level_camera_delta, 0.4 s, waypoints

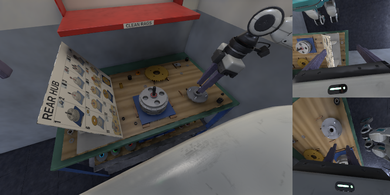R 248 347 340, -23 97 5, -20 0 -98, 40. L -321 119 129, 0 100 0, -91 0 -40, 128. Base. Head -24 52. Camera 500, 0 79 62, 100 0 0

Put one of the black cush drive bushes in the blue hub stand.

R636566511491549478500 L500500500500500500500 B500500500 E500500
